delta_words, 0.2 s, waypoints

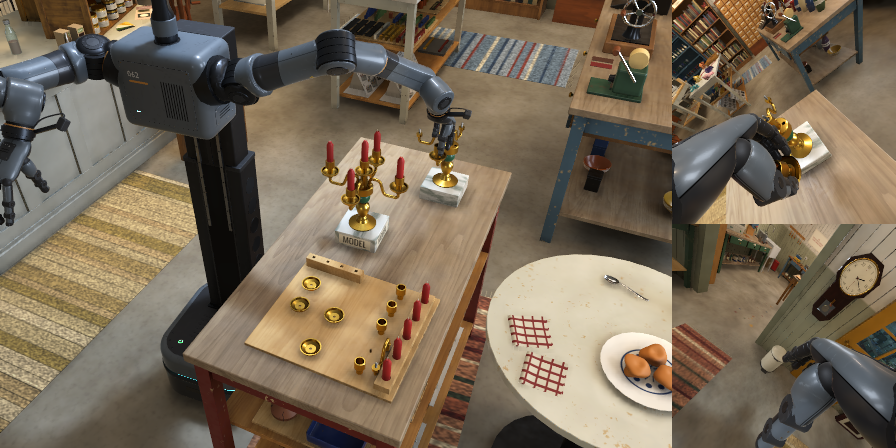R -666 781 1030, 0 100 0, -35 0 -94, 96, tips 17 -13 122, 29 106 123, 6 107 125, -18 107 121. L 321 966 1545, -4 99 -14, -38 -15 -92, 31, tips 16 -23 123, 26 -70 124, 6 -72 125, -13 -40 63. Base. Camera 1205, 0 63 78, 100 0 0

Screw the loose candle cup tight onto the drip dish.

R right 0 tipaway 0t500500500 L right 0 tipaway 3 ccw 19 tipright 1 open 1t500501500i500498501m500500500r500500503 B500500500
